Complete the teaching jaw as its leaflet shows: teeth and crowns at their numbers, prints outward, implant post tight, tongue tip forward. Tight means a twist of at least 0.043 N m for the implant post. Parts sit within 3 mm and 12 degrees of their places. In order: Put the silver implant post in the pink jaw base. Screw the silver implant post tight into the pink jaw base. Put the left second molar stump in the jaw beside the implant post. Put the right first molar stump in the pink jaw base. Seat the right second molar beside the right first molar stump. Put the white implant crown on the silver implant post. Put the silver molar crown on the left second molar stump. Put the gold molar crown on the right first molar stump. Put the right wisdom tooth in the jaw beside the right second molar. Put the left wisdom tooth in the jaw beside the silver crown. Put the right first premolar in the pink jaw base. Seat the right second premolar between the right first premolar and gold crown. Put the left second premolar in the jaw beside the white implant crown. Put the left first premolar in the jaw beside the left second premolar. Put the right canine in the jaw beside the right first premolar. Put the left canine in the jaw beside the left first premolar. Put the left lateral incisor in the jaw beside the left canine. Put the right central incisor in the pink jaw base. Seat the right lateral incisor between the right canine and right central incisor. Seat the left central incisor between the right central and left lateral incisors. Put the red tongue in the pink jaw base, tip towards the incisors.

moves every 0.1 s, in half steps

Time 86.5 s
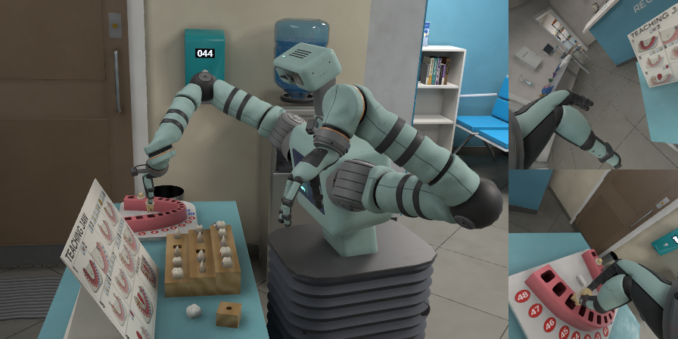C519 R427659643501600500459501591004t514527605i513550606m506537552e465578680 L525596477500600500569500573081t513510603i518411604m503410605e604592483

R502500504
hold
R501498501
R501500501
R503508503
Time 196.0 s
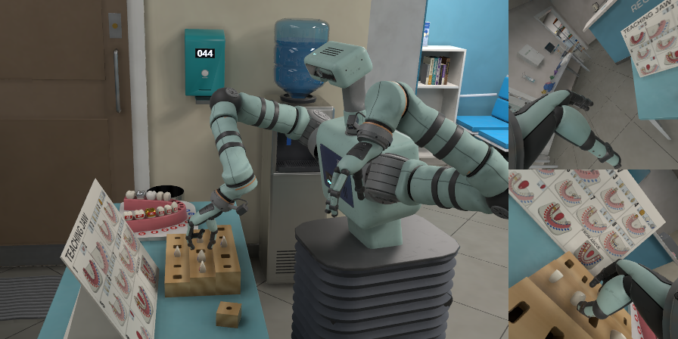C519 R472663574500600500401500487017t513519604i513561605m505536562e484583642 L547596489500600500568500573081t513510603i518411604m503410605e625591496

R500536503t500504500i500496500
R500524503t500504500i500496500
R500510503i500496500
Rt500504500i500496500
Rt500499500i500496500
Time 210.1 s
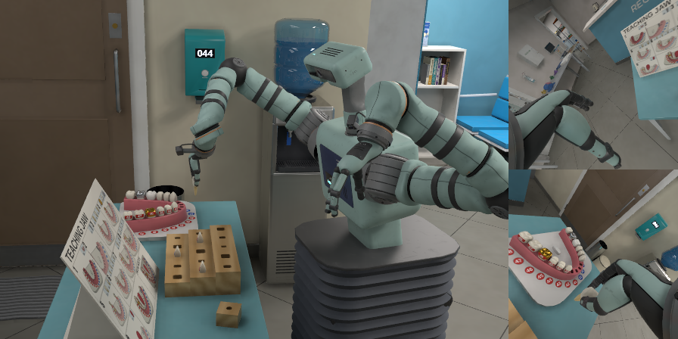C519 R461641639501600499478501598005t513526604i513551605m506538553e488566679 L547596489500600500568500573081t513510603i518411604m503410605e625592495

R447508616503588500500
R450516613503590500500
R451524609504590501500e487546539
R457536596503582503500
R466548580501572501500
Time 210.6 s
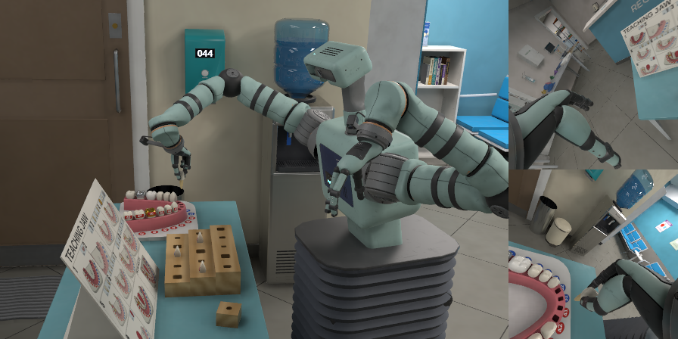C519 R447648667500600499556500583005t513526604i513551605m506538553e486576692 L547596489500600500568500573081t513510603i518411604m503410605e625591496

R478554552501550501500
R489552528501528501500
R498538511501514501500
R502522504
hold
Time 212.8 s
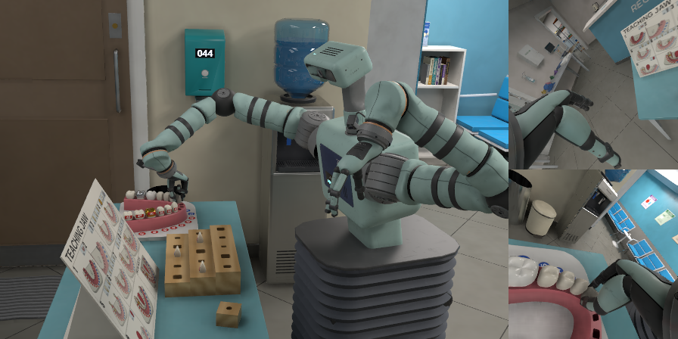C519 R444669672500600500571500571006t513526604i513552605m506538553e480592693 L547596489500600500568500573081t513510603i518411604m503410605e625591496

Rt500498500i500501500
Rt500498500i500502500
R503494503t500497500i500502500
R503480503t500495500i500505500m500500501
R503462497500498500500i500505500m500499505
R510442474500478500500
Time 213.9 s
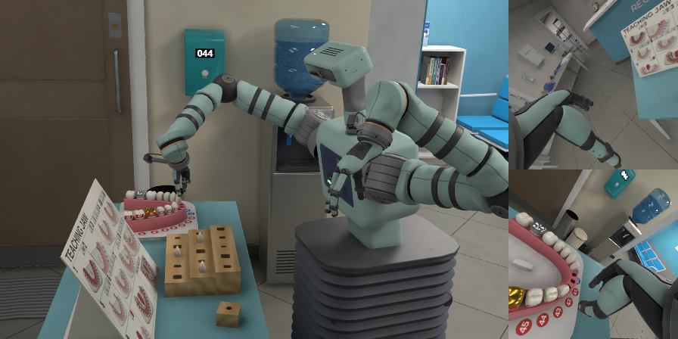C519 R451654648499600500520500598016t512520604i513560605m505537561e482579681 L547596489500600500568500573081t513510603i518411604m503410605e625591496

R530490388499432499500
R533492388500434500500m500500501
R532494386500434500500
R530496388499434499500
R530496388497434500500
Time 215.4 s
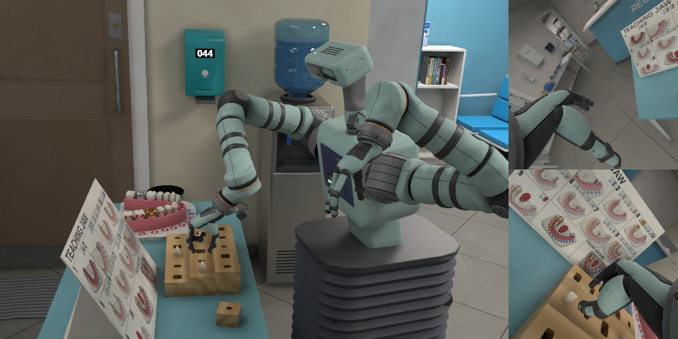C519 R474659561500600501400500491016t512519604i513560605m505537562e490583630 L547596489500600500568500573081t513510603i518411604m503410605e625591496

R501516493497490500500
R500508500
hold
hold
hold
R499518504t500504500i500496500
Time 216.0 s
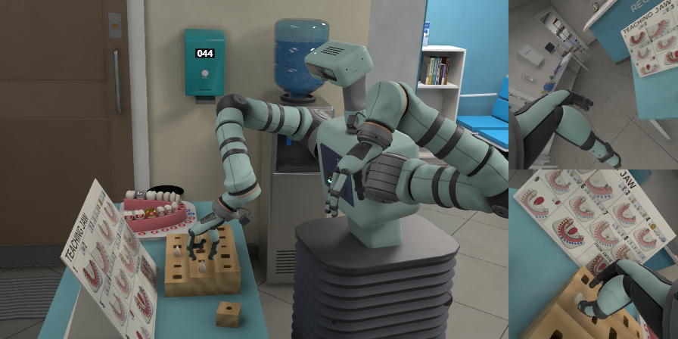C519 R474662560500600500401500487016t512519604i513560605m505537562e489585630 L547596489500600500568500573081t513510603i518411604m503410605e625591496

R499536504
R500534503i500496500
R500522503t500503500i500496500
R500508503t500503500i500496500
Ri500496500
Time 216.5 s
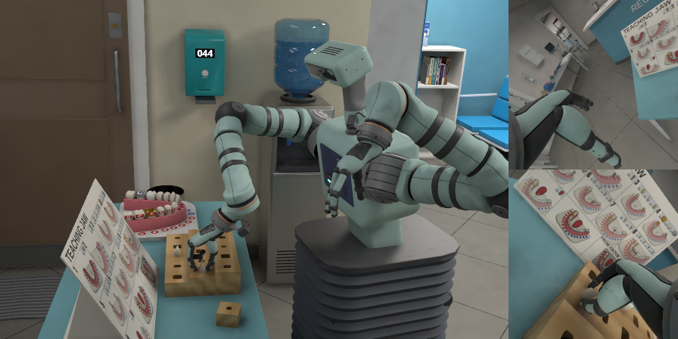C519 R474669560500600500401500487009t513524604i513554605m505537562e489590629 L547596489500600500568500573081t513510603i518411604m503410605e625591496

Rt500503500i500495500
Rt500503500i500495500
Rt500499500i500498500
Rt501504499i501496498m500500499
Rt501509498i502492497m500500497
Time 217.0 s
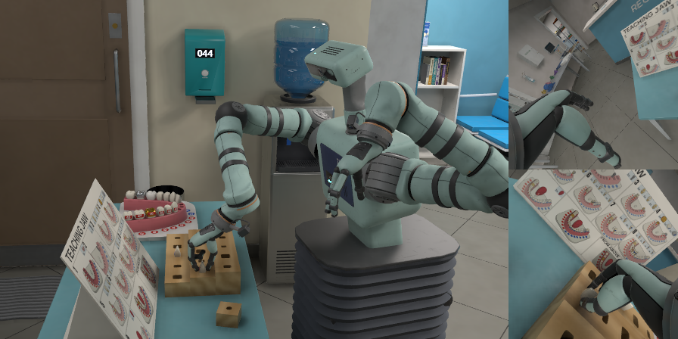C519 R474669560500600500401500487006t513525604i513550605m505537562e489590629 L547596489500600500568500573081t513510603i518411604m503410605e625591496

Rt501512496i502489496
Rm500500497
Rt501511496m500500497
Rt501511497
Rm500500497
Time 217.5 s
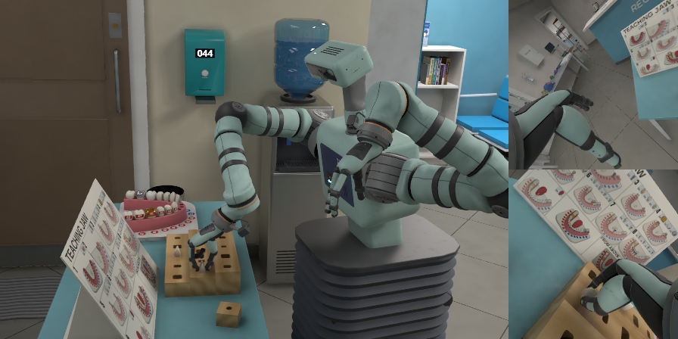C519 R474669560500600500401500487004t513527604i514550605m505537558e489590629 L547596489500600500568500573081t513510603i518411604m503410605e625591496

hold
hold
R501494501m500500498
R501490501
R500486503
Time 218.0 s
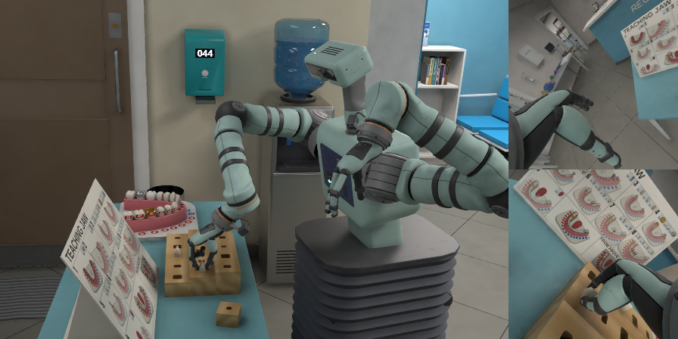C519 R474668560500600500401500487004t513527604i514550605m506537555e489589629 L547596489500600500568500573081t513510603i518411604m503410605e625591496

R502482504m500501498
R503470503e496492510
R500454503500502500500e499482510
R499430510500512500500
R496410523500526500500
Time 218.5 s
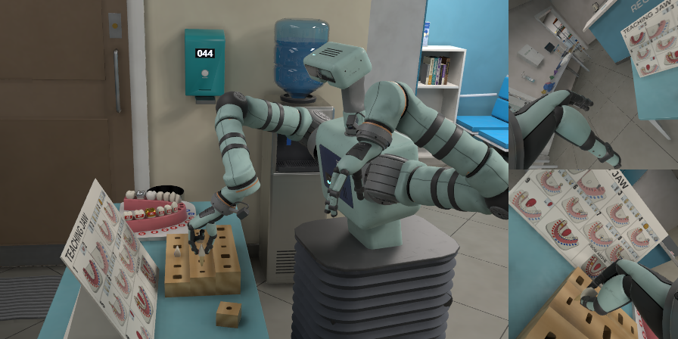C519 R473656561500600500400500494005t513527604i514550605m506538553e489583631 L546596489500600500568500573081t513510603i518411604m503410605e625592495

R491416546500550500500
R487432569500572500500
R482454583501582499500
R478470591501586499500
R477478595501586499500
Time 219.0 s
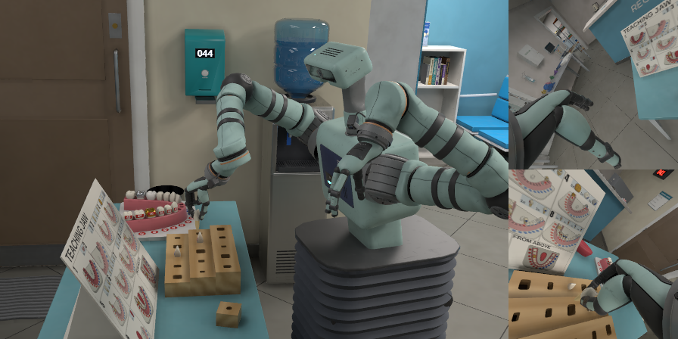C519 R468642581500600499420501560004t513527604i514550605m506538553e492571636 L547596489500600500568500573081t513510603i518411604m503410605e625591495

R479484599503584500500
R479488602503586500500
R478490603503586500500e477508547
R478494603501586499500e473514554
R476498605501586499500
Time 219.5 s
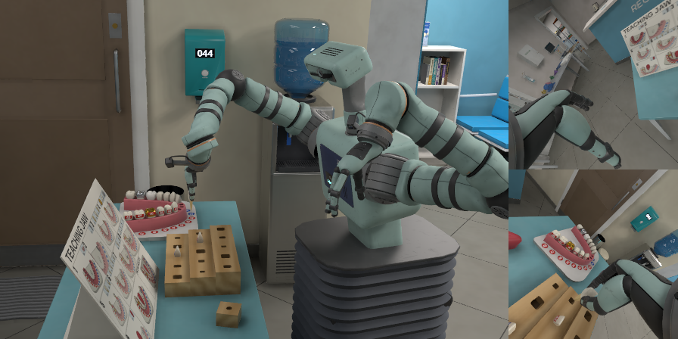C519 R462640608500600498488502599004t513527604i514550605m506538553e487571650 L547596489500600500568500573081t513510603i518411604m503410605e625591496

R476500605503584500500
R476502605503584500500
R479504605501586499500
R478506603501586499500
R478510600501584499500
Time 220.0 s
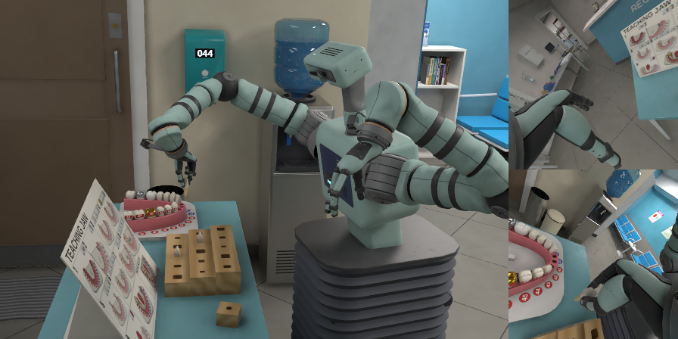C519 R455641636500600499564501577004t513527604i514550605m506538553e482576671 L547596489500600500568500573081t513510603i518411604m503410605e625591496

R480512597501584499500
R481518593501582499500
R481526588501582499500
R483536576500576500500
R488546564500566500500
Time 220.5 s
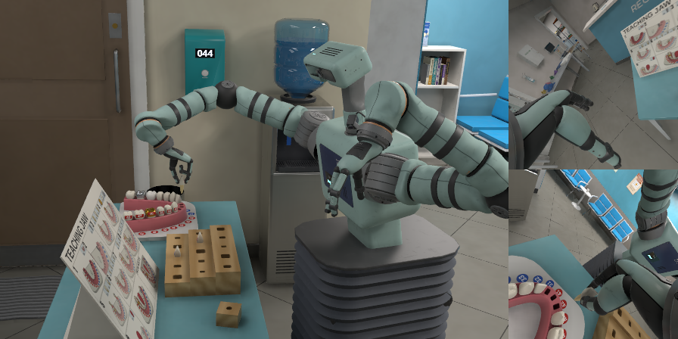C519 R449649659500600499599500511004t513527604i514550605m506538553e482586693 L547596489500600500568500573081t513510603i518411604m503410605e625591496

R493550544501546501500
R496548523501528501500
R500536508500514500500
R501522501
hold
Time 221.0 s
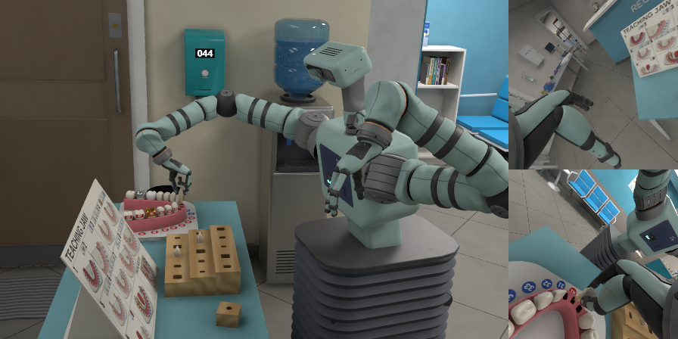C519 R448660664500600500600500492004t513527604i514550605m506538553e483594699 L547596489500600500568500573081t513510603i518411604m503410605e625591496

R503500500
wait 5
R503496500
hold
hold
hold
R503508500
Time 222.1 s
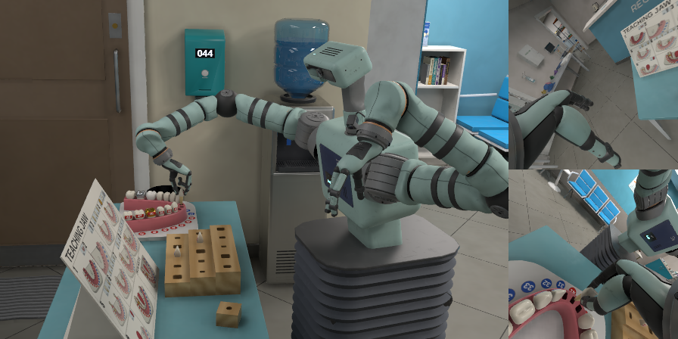C519 R448660663500600500600500492004t513527604i514550605m506538553e483595699 L547596489500600500568500573081t513510603i518411604m503410605e625591496

R503518500t502511497
R501528501
R501532501
R501530501
R501522501
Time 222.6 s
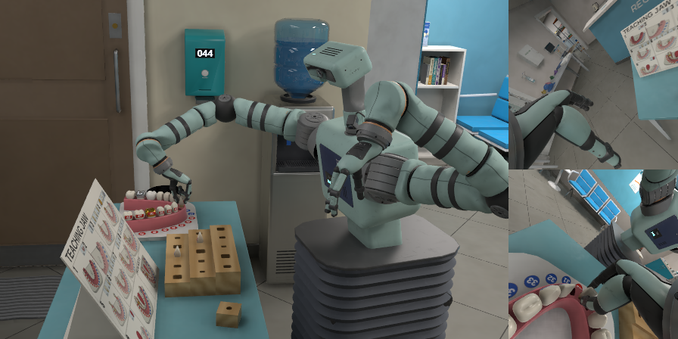C519 R448668663501600500600499492004t513527604i514550605m506538553e481599698 L547596489500600500568500573081t513510603i518411604m503410605e625591496

R504512501
hold
R501500501
hold
hold
R501498501
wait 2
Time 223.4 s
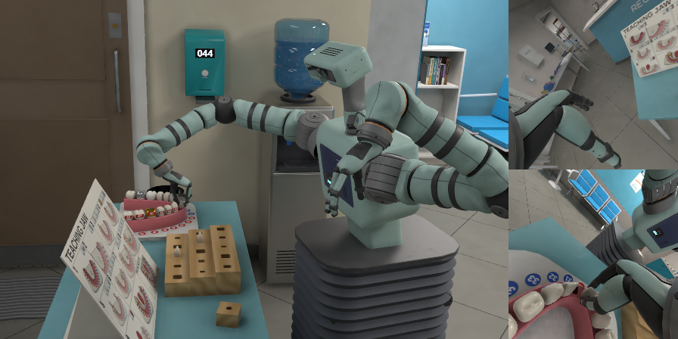C519 R448669663500600500600500492004t513527604i513550605m506538553e481600698 L547596489500600500568500573081t513510603i518411604m503410605e625591496

hold
hold
R501498501
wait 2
Rt501510497
Rt501505499i501495499
R501500501t500499500i500501500
hold
Rt500498500i500502500
Rt500498500i500502500
R501494501t500497500i500503500
R501478501t500493500i500508500m500499504
R504458498t500495500m500499506
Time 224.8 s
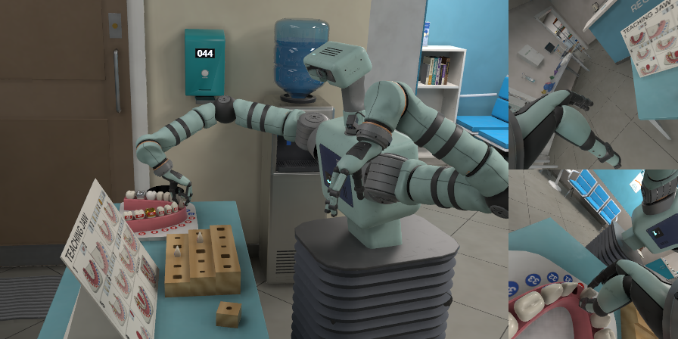C519 R448668663500600500600500492012t513522604i514555605m506538554e481599699 L546596489500600500568500573081t513510603i518411604m503410605e625591496

R511438475500498500500i499505500m500498506
R520426448500494500500m500500505
R528442418500492500500m500500504
R536466393500490500500
R540484383500488500500
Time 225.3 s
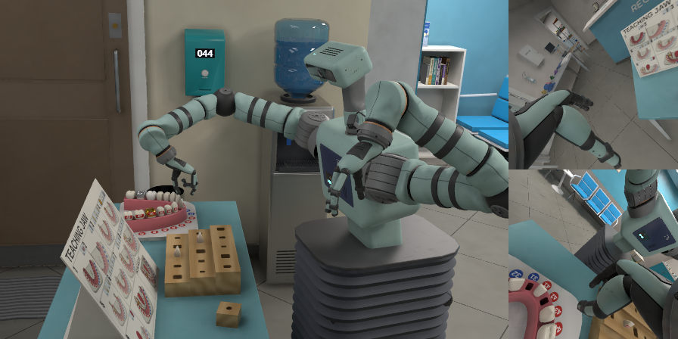C519 R454653646500600500600500498017t513519604i513560605m506536561e480592692 L547596489500600500568500573081t513510603i518411604m503410605e625591496

R538492382499490499500
R541498381499490499500
R541504384499490499500
R538508392497490500500
R531514405497492500500
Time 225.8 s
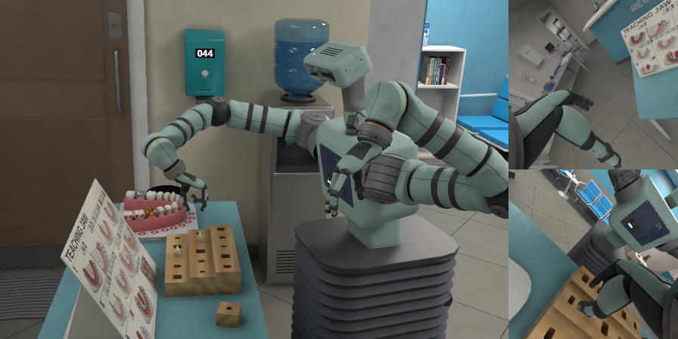C519 R465654613500600500600500509017t513519604i513560605m506536562e476596670 L547596489500600500568500573081t513510603i518411604m503410605e625591496

R524526428499494501500
R518534452499494501500
R510530477
R502522494
R501510501
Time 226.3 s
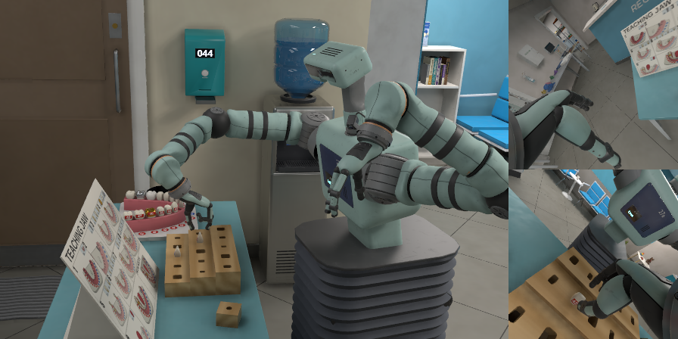C519 R468661601500600500599500513017t513519604i513560605m506536562e476601659 L547596489500600500568500573081t513510603i518411604m503410605e625591496

hold
hold
R502518504t500502500i500497500
R502538504t500505500i500495500
R502534504i500495500
